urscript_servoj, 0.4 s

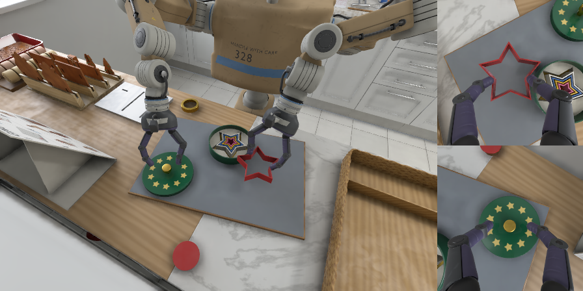R joints 123 17 -126 79 -46 13 -134, 592 -166 936, 45 18 -88, 38 -93 0, 61, tips 0 -39 146, 0 38 147. L joints 129 14 -118 100 -53 5 -115, 504 95 951, 44 -19 -88, -39 -92 0, 59, tips 0 38 146, 0 -38 146. Torso joints 404. Base. Camera 877 85 1427, -61 -19 -77, -31 95 1
servoj([2.1386, 0.2890, -2.2004, 1.3707, -0.7995, 0.2287, -2.3334]) # right
rq_move(132) # right
set_thumb([0.000, -0.039, 0.146]) # right
set_index([0.000, 0.038, 0.147]) # right
servoj([2.2444, 0.2395, -2.0570, 1.7368, -0.9167, 0.0900, -2.0073]) # left
rq_move(135) # left
set_thumb([0.000, 0.038, 0.146]) # left
set_index([0.000, -0.038, 0.146]) # left
set_torso([0.404])
set_base([0.000, 0.000, 0.0000])

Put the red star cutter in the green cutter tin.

servoj([2.1401, 0.2891, -2.2000, 1.3708, -0.8002, 0.2294, -2.3333]) # right
servoj([2.2511, 0.2238, -2.0245, 1.8347, -0.8062, 0.1079, -2.1587]) # left
rq_move(164) # left
set_thumb([0.000, 0.024, 0.143]) # left
set_index([0.000, -0.016, 0.142]) # left
set_base([0.000, 0.000, -0.0001])
